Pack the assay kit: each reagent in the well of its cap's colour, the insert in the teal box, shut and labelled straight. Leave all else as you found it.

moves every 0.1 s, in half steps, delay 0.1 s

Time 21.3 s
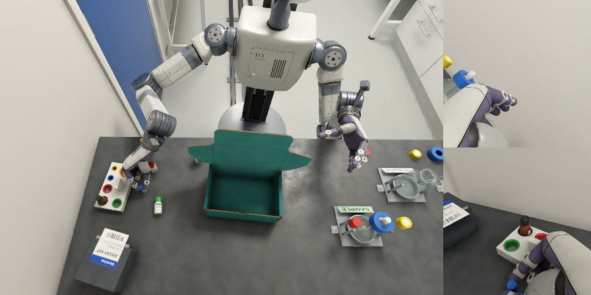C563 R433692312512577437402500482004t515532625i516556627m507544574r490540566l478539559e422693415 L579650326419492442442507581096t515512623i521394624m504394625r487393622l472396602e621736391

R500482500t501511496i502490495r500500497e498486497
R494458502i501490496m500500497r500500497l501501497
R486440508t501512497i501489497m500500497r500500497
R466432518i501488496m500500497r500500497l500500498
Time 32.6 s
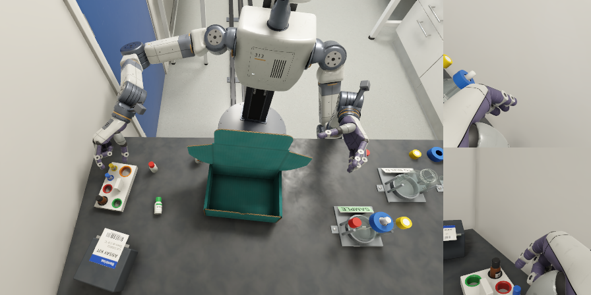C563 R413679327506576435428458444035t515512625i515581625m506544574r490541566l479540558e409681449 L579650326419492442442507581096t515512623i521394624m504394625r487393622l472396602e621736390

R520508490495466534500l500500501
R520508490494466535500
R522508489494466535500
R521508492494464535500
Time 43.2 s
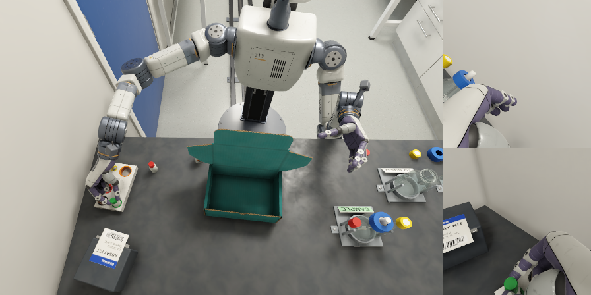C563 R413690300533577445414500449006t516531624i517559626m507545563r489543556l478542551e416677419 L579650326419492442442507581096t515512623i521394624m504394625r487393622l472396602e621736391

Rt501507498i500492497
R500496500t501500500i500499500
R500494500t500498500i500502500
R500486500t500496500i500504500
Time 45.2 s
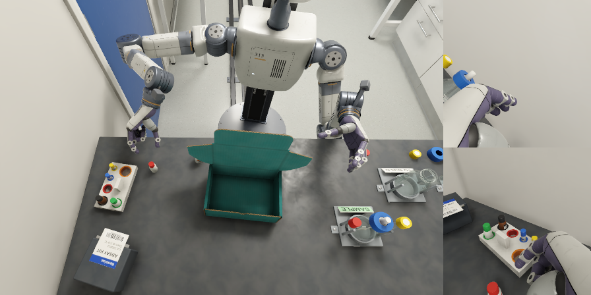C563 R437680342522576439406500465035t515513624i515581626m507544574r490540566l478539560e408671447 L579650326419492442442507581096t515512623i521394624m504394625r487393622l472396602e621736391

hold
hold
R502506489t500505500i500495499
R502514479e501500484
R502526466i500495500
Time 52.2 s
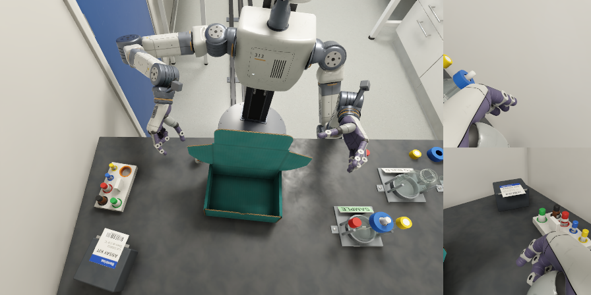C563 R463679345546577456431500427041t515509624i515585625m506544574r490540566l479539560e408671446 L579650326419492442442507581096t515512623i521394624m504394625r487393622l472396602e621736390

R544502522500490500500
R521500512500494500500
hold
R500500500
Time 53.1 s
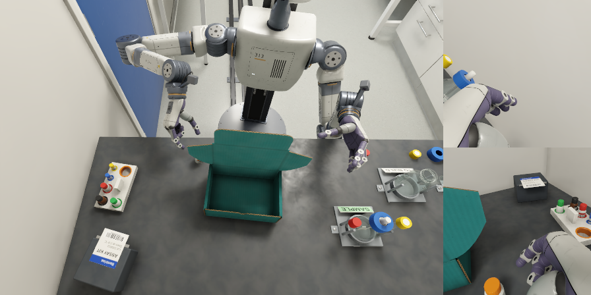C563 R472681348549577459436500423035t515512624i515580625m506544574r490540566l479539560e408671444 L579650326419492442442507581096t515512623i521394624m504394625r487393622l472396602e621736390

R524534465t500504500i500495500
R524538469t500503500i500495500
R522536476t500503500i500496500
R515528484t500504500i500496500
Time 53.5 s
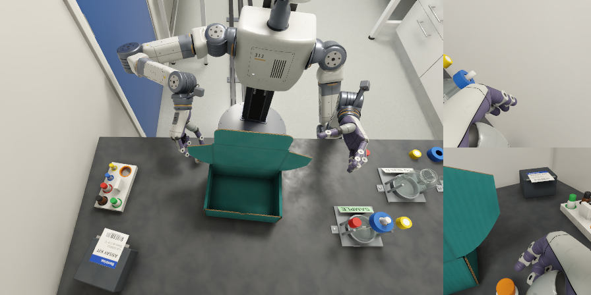C563 R477688342549577459436500423028t515516624i515575625m506543574r490540566l479539560e410675436 L579650326419492442442507581096t515512623i521394624m504394625r487393622l472396602e621736390

R508516491t500504500i500496500
R505506496t500504500i500496500
Rt500504500i500496500
R500500500t500504500i500496500
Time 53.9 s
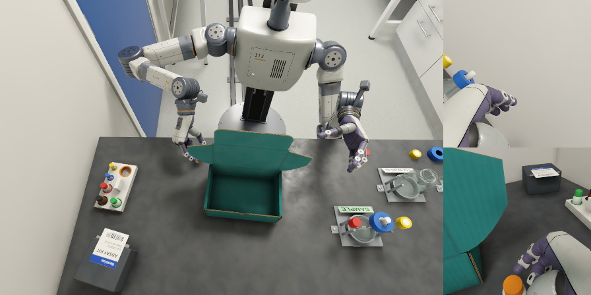C563 R478690341549577459436500423022t515521624i515570625m506543574r490540566l479539560e411676434 L579650326419492442442507581096t515512623i521394624m504394625r487393622l472396602e621736390

Rt500504500i500496500
Rt500504500i500496500
Rt500504500i500496500
Rt500504500i500496500
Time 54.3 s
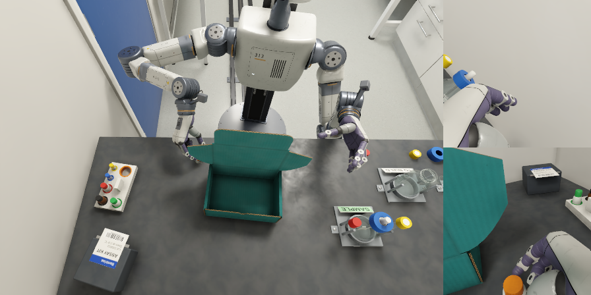C563 R478690341549577459436500423014t515526624i515565625m506543574r490540566l479539560e411676434 L579650326419492442442507581096t515512623i521394624m504394625r487393622l472396602e621736390

Rt499504500i500496500
R500494500t500501500i500499500
R497486500t500505499i501495499m500500499r500500499l500500499
R493466498t501510497i501490497m500500497r500500497l500500497
R483450498500502500500l501500497
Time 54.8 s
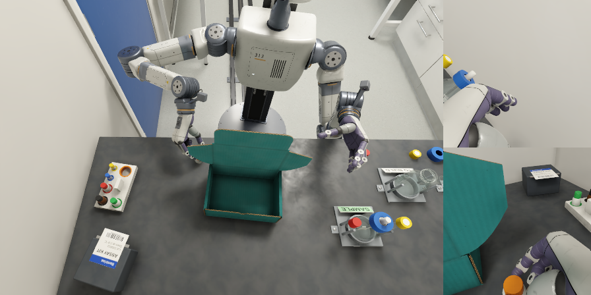C563 R477687341549577459436500423012t515527624i515564625m506543573r490540565l478539558e411675434 L579650326419492442442507581096t515512623i521394624m504394625r487393622l472396602e621736390

R460452493500506500500t501511498i502489497m500500497r500500497
R433468488500512500500t501511498i502489497m500500497r500500497l501501498
R412480483500514500500m500500497l500500498
R402486483500516500500i501489497m500500497r500500497l500500498e490488540
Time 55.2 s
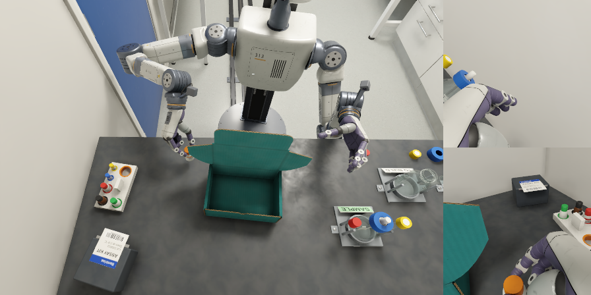C563 R466679338546577456431500427011t515528624i516563625m507544569r491540561l479540555e410673437 L579650326419492442442507581096t515512623i521394624m504394625r487393622l472396602e621736390

R400488483500516500500t501512497m500500497r499500497l500500498e494484535
R404488482500516500500m500500497l500501498
R403488480500516500500i502488497m500500497r500501497l500501498
R400488480500518500500
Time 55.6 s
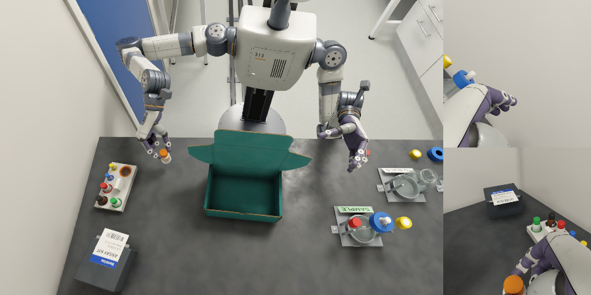C563 R446677334542577451424500435011t515528624i515563625m507544565r490540558l479541553e408671443 L579650326419492442442507581096t515512623i521394624m504394625r487393622l472396602e621736391

R401488482500518500500m500501498l500501498
R405488484500516500500r499501499
R404490482498516501500
R408494481498516501500
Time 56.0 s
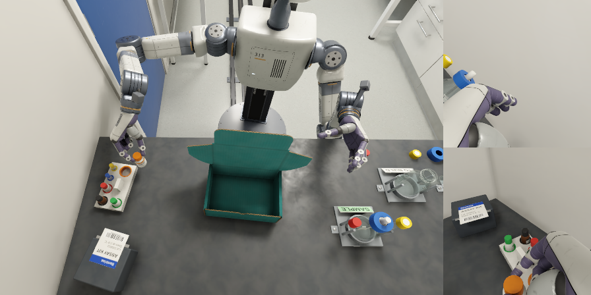C563 R426675330536577447417500444011t515528624i516563626m507545563r490542556l478542551e408670444 L579650326419492442442507581096t515512623i521394624m504394625r487393622l472396602e621736391

R429512486500512500500r500502499
R457530492500508500500
R480538497
R492534499
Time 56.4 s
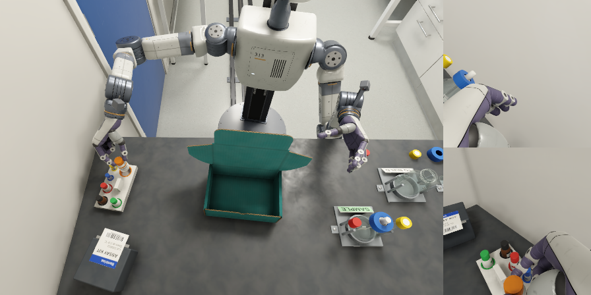C563 R415679328533577445414500449011t515528624i516563626m507545563r490543556l478542551e408671444 L579650326419492442442507581096t515512623i521394624m504394625r487393622l472396602e621736391

R500522500
hold
hold
R500500500
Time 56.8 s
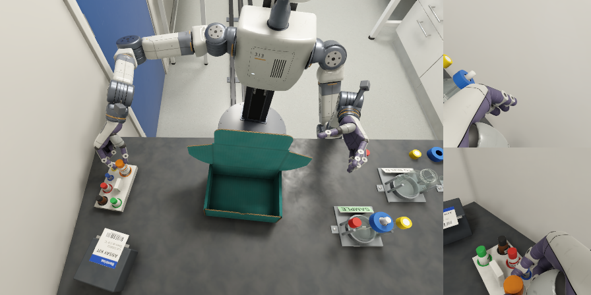C563 R415682328532577444414500450011t515528624i516563626m507545563r490543556l478542551e408672445 L579650326419492442442507581096t515512623i521394624m504394625r487393622l472396602e621736391

hold
R499504498
R499508498
R499514498
R499522498
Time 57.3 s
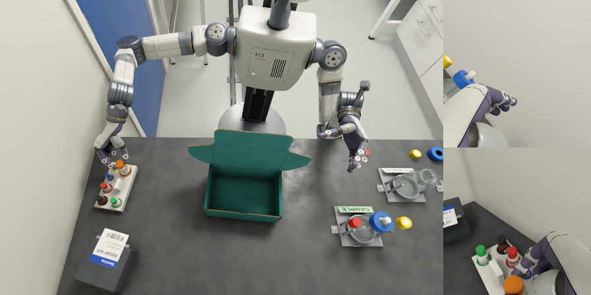C563 R415683327532577445414500450011t515528624i516563626m507545563r490543556l478542551e408672445 L579650326419492442442507581096t515512623i521394624m504394625r487393622l472396602e621736391

R499526498
R500530500
R500522500
hold
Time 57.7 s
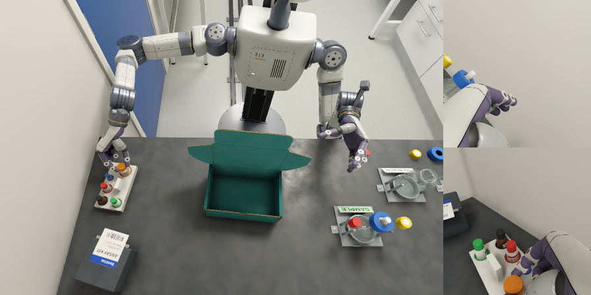C563 R415689327532577445414500450011t515528624i516563626m507545563r490543556l478542551e408673447 L579650326419492442442507581096t515512623i521394624m504394625r487393622l472396602e621736391

R500502500
hold
Rt502512497
Rt502509498i501491497
Rt500503499i500497499
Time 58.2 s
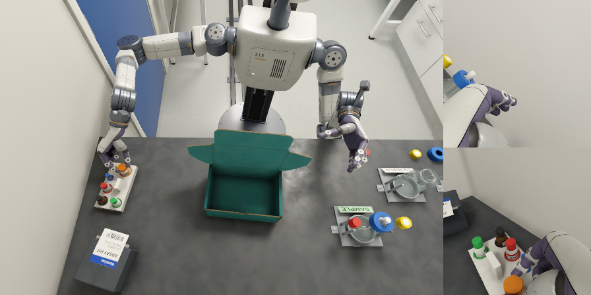C563 R415689327532577444414500450011t516528624i515563626m507545563r490543556l478542551e408673447 L579650326419492442442507581096t515512623i521394624m504394625r487393622l472396602e621736391

R500498500t500499500i500501500
Rt499497500i500503500
R500496500t500495500i500505500
R500484500t500492500i500509500m500500502r500498504l500499504
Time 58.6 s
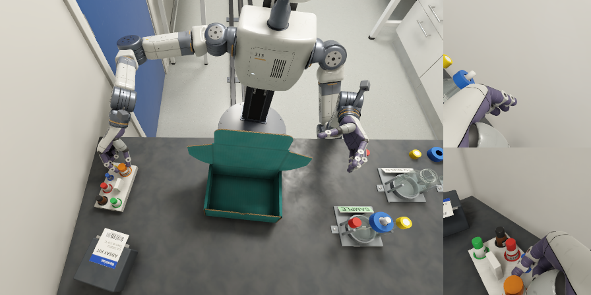C563 R415689327532577444414500450016t515524624i515567626m507545563r490543556l478542551e408673447 L579650326419492442442507581096t515512623i521394624m504394625r487393622l472396602e621736391

R500468500t500496500i500506500m500498507l500499503
R500450500t500499500m500499509r500498507l501498506
R502438499r500500504l500499503e499482486
R500446500m499500504r500500504l500500503e500482487
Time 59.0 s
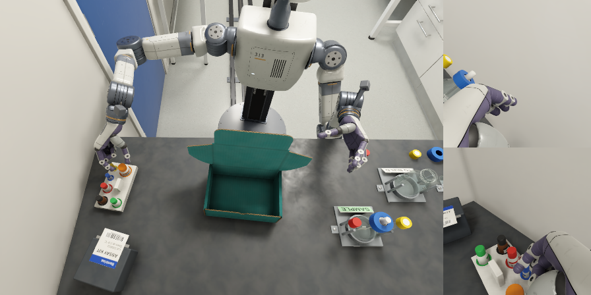C563 R415680327533577444414500450023t515521624i515573626m507543572r490541562l478539556e408671444 L579650326419492442442507581096t515512623i521394624m504394625r487393622l472396602e621736391

R500458500r500500502l500500502e502492489
R500480500m500500502r500500502
Rr500500502
Rl501500501
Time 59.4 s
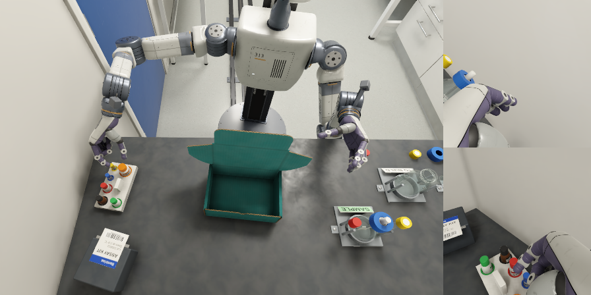C563 R415674327532577445414500450022t515521624i515573626m506543574r490541565l478539558e408670443 L579650326419492442442507581096t515512623i521394624m504394625r487393622l472396602e621736391

R500500500r500499501
hold
R500498500 L500498500
R500490500e500490500 L500490500e500490500
R500480500e500478500 L500480500e500480500
R500468500e500466503 L500468500e501468502
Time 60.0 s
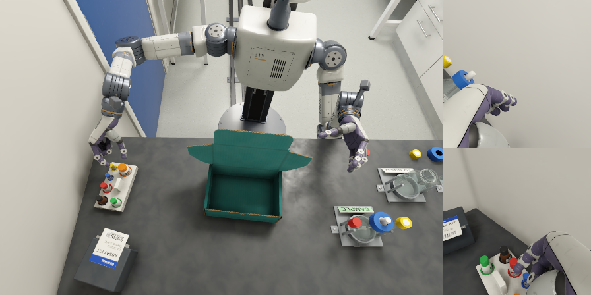C563 R415673327532577445414500450022t515521624i515573626m507543574r490540566l479539559e408668443 L579649326419492442442507581096t515512623i521394624m504394625r487393622l472396602e621734390

R500460500e500460500 L500460500e500460500
R500450500e500454497 L500450500e500450493
R500444500e500454497 L500444500e498446487
R500448500e500456497 L500448500e500450493
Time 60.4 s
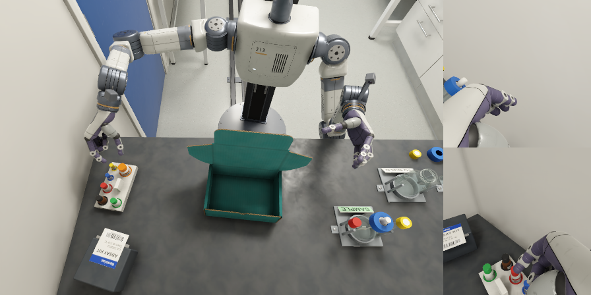C563 R415664327532577444414500450022t515521624i515573626m507543574r490540566l479539559e408660442 L579640326419492442442507581096t515512623i521394624m504394625r487393622l472396602e621725389

R500450500e500454500 L500452500e500452497
R500454500e500454500 L500454500e500454500
R500454500e500454500 L500454500e499454498
R500456500e500456500 L500456500e498456501
